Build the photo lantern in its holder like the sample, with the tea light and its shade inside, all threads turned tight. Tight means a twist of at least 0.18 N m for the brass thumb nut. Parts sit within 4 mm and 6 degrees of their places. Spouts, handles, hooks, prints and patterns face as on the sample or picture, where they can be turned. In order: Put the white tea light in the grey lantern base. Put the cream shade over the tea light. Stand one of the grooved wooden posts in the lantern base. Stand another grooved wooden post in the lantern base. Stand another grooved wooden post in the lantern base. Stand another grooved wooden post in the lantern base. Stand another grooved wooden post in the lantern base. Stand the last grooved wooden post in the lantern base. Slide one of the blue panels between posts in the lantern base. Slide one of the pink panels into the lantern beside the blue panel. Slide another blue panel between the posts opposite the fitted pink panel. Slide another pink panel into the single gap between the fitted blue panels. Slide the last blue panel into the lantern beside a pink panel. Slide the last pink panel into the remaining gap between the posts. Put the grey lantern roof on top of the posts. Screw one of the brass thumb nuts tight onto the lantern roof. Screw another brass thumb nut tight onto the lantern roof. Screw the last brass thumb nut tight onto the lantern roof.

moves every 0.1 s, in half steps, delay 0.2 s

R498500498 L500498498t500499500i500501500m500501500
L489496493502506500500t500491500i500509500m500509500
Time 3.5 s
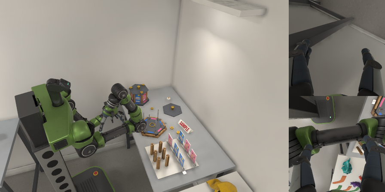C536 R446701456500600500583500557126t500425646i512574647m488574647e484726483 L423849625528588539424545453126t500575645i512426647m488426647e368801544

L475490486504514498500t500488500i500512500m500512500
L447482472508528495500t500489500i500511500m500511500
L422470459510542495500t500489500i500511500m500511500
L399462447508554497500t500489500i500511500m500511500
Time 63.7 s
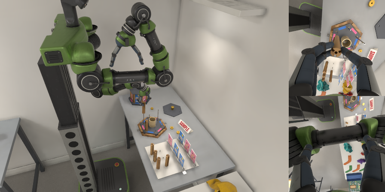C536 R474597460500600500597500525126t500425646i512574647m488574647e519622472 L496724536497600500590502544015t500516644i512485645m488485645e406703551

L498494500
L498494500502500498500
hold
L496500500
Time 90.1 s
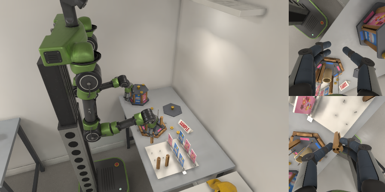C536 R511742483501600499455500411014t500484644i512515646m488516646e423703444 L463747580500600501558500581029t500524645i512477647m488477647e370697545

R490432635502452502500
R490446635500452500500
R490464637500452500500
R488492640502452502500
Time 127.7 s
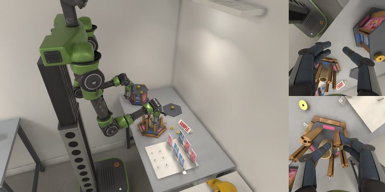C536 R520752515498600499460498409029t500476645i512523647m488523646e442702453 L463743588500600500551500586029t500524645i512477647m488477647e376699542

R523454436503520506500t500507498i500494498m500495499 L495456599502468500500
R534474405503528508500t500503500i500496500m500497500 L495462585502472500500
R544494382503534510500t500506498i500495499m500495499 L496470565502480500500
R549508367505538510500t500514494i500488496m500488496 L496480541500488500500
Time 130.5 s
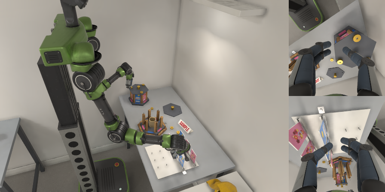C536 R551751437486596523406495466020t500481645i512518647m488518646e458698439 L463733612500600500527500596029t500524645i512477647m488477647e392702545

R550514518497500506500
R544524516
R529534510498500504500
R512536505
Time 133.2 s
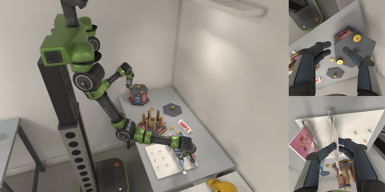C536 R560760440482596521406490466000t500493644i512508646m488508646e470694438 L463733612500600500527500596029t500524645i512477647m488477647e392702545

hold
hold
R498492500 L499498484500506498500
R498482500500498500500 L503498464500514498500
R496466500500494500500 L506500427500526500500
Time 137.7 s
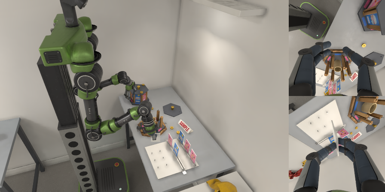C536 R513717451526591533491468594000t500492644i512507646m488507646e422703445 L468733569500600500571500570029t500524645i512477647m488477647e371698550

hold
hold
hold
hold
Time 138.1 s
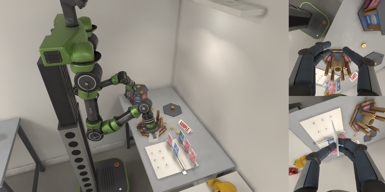C536 R512716452521593531482472594000t500492644i512507646m488507646e424703445 L467733569500600500571500570029t500524645i512477647m488477647e371698550

B500500503
R498498500 B499501511
B499503523
B498505536
B498506548
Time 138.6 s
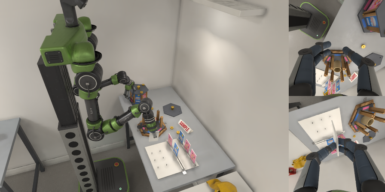C536 R514716456520593532479472594000t500492644i512507646m488507646e425703447 L465733572500600500569500573029t500524645i512477647m488477647e369698550

B497506557
B496507565
B496508571
B496509575
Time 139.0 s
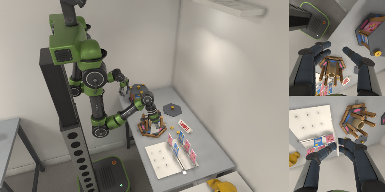C536 R516716479514593535464472589000t500492644i512507646m488507646e430703454 L449733585500600500556500583029t500524645i512477647m488477647e358698547

B496509576
B496509576
B496508574
B496508570
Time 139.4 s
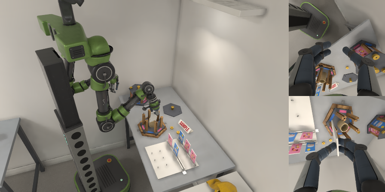C536 R514716509506593537444472578000t500492644i512507646m488507646e436703466 L424733597500600500536500593029t500524645i512477647m488477647e344698540

B496508564
B497507555
B498505545
B498503534
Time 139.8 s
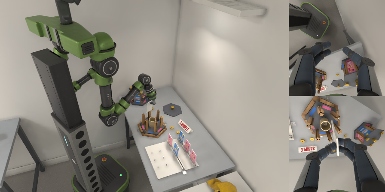C536 R506716534499593537430472566000t500492644i512507646m488507646e438703477 L401733603500600500517500599029t500524645i512477647m488477647e334698532

L502498498500502500500 B499502522
B500501510
hold
hold
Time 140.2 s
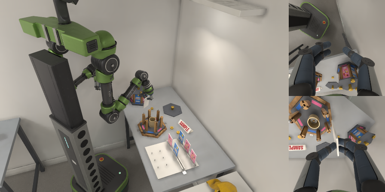C536 R502715543496593537426472561000t500492644i512507646m488507646e439703481 L392733604500600500510500599029t500524645i512477647m488477647e331698528

hold
hold
hold
R498506500495500492500
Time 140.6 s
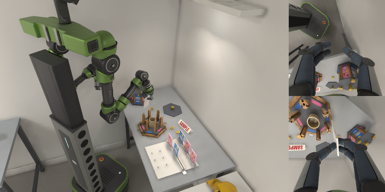C536 R502716543496593537426472561000t500492644i512507646m488507646e439703481 L393733604500600500511500599029t500524645i512477647m488477647e331698528

R498516502489500487500
R496534504484500481500
R499544506482500479500
R498544504486500483500
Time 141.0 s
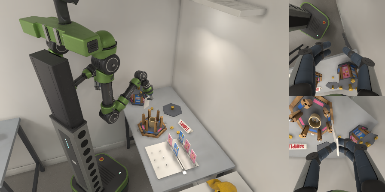C536 R502718544501595532424480562000t500492644i512507646m488507646e438703480 L393733604500600500511500599029t500524645i512477647m488477647e331698528

R498536502
R498522500
R500510500500500498500
hold
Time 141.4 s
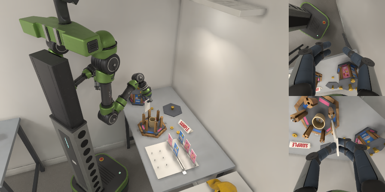C536 R502725544508596527423489563000t500492644i512507646m488507646e436702477 L393733604500600500511500599029t500524645i512477647m488477647e331698528

hold
hold
R498498498
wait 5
R498500498
R498502496
R495506494502500502500t500517492i500483491
R495508492502500504500
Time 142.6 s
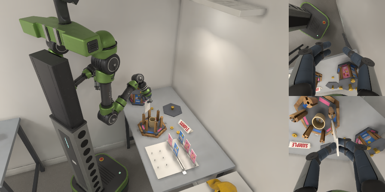C536 R502725544509596526423490563000t500492644i512507646m488507646e436702476 L393733604500600500511500599029t500524645i512477647m488477647e331698528

R495508492504500504500
R497508492502500504500
R497510494
R498510496502500502500
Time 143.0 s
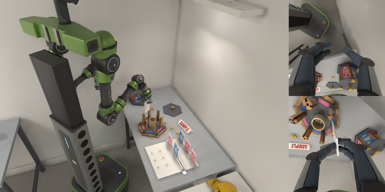C536 R502727543507596528423487563000t500492645i512507646m488507646e435702475 L393733604500600500511500599029t500524645i512477647m488477647e331698528

R498510498
R498510498
hold
R498504498
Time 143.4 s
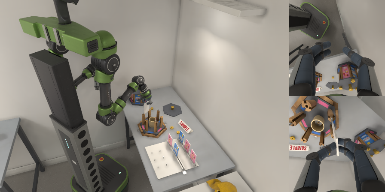C536 R502729543506596529423486563000t500492645i512507646m488507646e434702474 L393733604500600500511500599029t500524645i512477647m488477647e331698528

hold
hold
hold
R500514498
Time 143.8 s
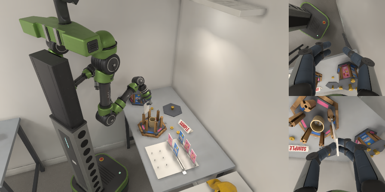C536 R501730543506596529423486563000t500492645i512507646m488507646e434702474 L393733604500600500511500599029t500524645i512477647m488477647e331698528

R500534498
R500560498
R500578498
R498588498500498500500
R498590498
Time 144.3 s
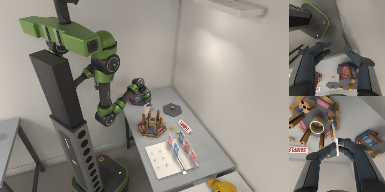C536 R502736543506596529423486563000t500492645i512507646m488507646e432701472 L393733604500600500511500599029t500524645i512477647m488477647e331698528

R498582498
R500570498
R500546498
R500526498
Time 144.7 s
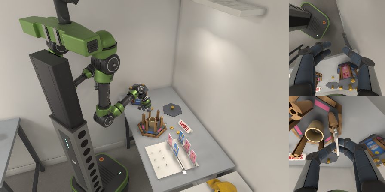C536 R502751543505596529423486562000t500492645i512507646m488507646e431701471 L393733604500600500511500599029t500524645i512477647m488477647e331698528

hold
hold
hold
R498500500
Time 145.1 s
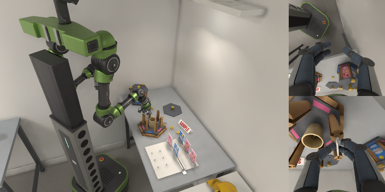C536 R502756543506596529423486562000t500492645i512507646m488507646e431701470 L393733604500600500511500599029t500524645i512477647m488477647e331698528

Rt500521488i500480489m500481490
Rt500522488m500480490
Rt500517491i500484492m500485492
Rt500506498i500494498m500495498
Rt500499500i500501500m500501500
R500500498t500498500i500502500m500502500
R500500498t500497500i500503500m500503500
Rt500496500i500504500m500504500
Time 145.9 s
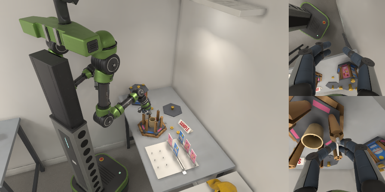C536 R501756543506596529423486562002t500490645i512509646m488509646e431701470 L392733604500600500511500599029t500524645i512477647m488477647e331698528

R500498498t500493500i500506500m500505500
R500490500t500495500m500505500
R500482498
R502464496500504500500t500499501
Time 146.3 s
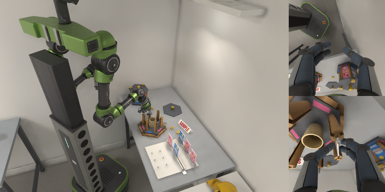C536 R502756543506596529423486562012t500484645i512514646m488514646e431701470 L393733604500600500511500599029t500524645i512477647m488477647e331698528

R507448487500508500500t500497501i500503501m500503501
R523438468502520500500i500503500
R541440444504534500500
R561452416506550499500i500501500m500501500
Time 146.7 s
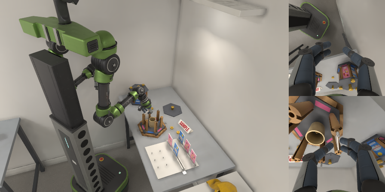C536 R503748541507596529426486566018t500482646i512517647m488517647e430701471 L393733604500600500511500599029t500524645i512477647m488477647e331698528

R575466397506562499500
R586480384508570499500
R590490380508572497500
R590500378506572497500
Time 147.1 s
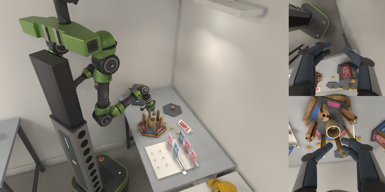C536 R515742525516594529451482585020t500481646i512518647m488518647e428701475 L392733604500600500511500599029t500524645i512477647m488477647e331698528

R590508380506572497500
R592512380506572495500
R592514380505572494500
R590516380503574494500
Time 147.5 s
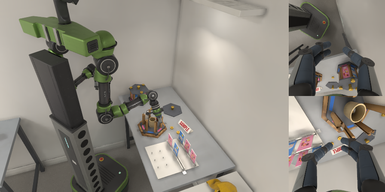C536 R531742505529593524490478597020t500481646i512518647m488518647e433702482 L393733604500600500511500599029t500524645i512477647m488477647e331698528

R590516380503574494500
R590516380503574494500
R590516380503572494500
R592516380501572492500
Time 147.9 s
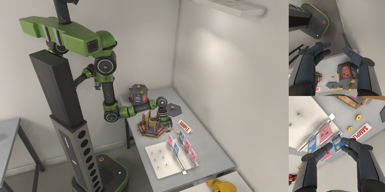C536 R547745484540591512531475592020t500481646i512518647m488518647e445703485 L393733604500600500511500599029t500524645i512477647m488477647e331698528

R590516382501572492500
R590514382499572492500
R588514384499570492500
R579512397499564492500
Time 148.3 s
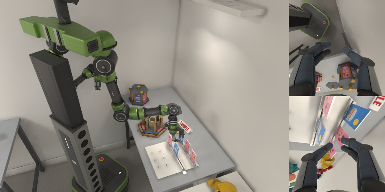C536 R563748464545589495565471571020t500481646i512518647m488518647e463701484 L393733604500600500511500599029t500524645i512477647m488477647e331698528

R565512414499554494500
R543508440500536496500
R523506466500520498500
R509502485500510498500
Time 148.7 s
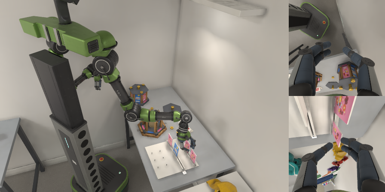C536 R576751447544587480583469546020t500481646i512518647m488518647e480695480 L393733604500600500511500599029t500524645i512477647m488477647e331698528

hold
hold
hold
hold
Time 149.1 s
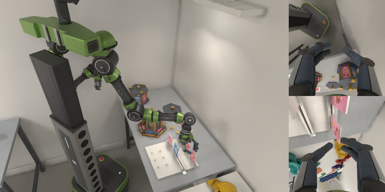C536 R577751446544587478585468542020t500481646i512518647m488518647e482694479 L393733604500600500511500599029t500524645i512477647m488477647e331698528

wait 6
R496496500
hold
hold
R496498500
hold
hold
R510502505497504510500
R521510508492510519500
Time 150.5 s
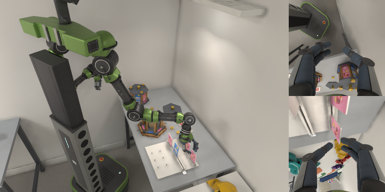C536 R577751446544587478585468542020t500481646i512518647m488518647e482694479 L393733604500600500511500599029t500524645i512477647m488477647e331698528

R527522512490512525500
R525532510490512527500
R515536507494508521500
R504534502495504514500t500505500i500496500m500495500
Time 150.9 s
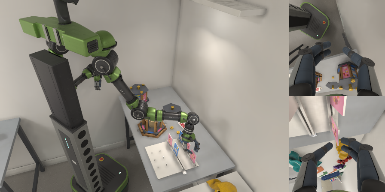C536 R580754447533590472590479539020t500481646i512518647m488518647e494687479 L393733604500600500511500599029t500524645i512477647m488477647e331698528

R496524500i500495500
R496510500t500506500i500495500m500495500
Rt500506500i500495500m500494500
Rt500506500i500495500m500495500
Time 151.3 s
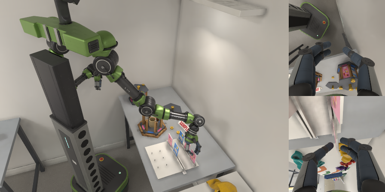C536 R581760447524592469592488537012t500485646i512515647m488514647e501682479 L393733604500600500511500599029t500524645i512477647m488477647e331698528

R498500500t500506500i500495500m500494500
Rt500506500i500495500m500494500
R498500498t500501500i500497500m500499500
R498500498t500508496i500494497m500493497
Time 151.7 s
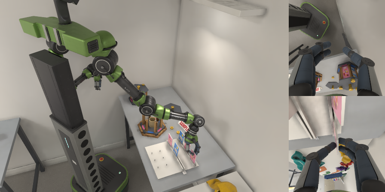C536 R581760448525592469592488537001t500491646i512510647m488509647e501682479 L393733604500600500511500599029t500524645i512477647m488477647e331698528

Rt500516491i500487494m500487493
Rt500522487i500483491m500482491
hold
Ri500483491m500482491
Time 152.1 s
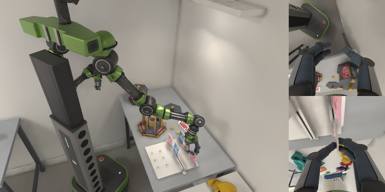C536 R581760447525592469592488537000t500493645i512509647m488508647e502682479 L393733604500600500511500599029t500524645i512477647m488477647e331698528

R496498500i500483492
hold
R496494500
R496486500502500498500
R496472500503502492500
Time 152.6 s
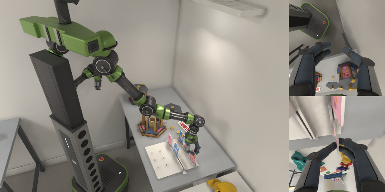C536 R581760448525592469592488537000t500493645i512508646m488508647e501682479 L393733604500600500511500599029t500524645i512477647m488477647e331698528

R496454500507504485500
R490436503514510475500
R487418507523518462500
R479404514528526449500
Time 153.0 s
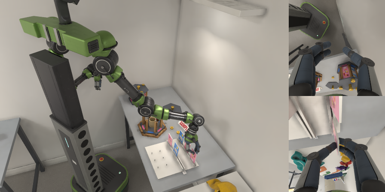C536 R581755448529591471592482535000t500493645i512508646m488508647e495687479 L393733604500600500511500599029t500524645i512477647m488477647e331698528

R476394524531532441500
R467396539531538441500
R455408560529544445500
R441432583528546455500
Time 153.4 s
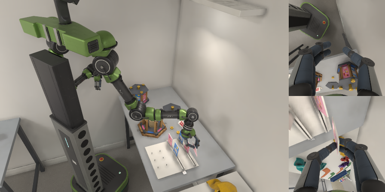C536 R579739451551583479586452516000t500493645i512508646m488508647e479695479 L393733604500600500511500599029t500524645i512477647m488477647e331698528

R429458605529548465500
R420474617528548475500
R417484626527550482500
R417486628527552490500
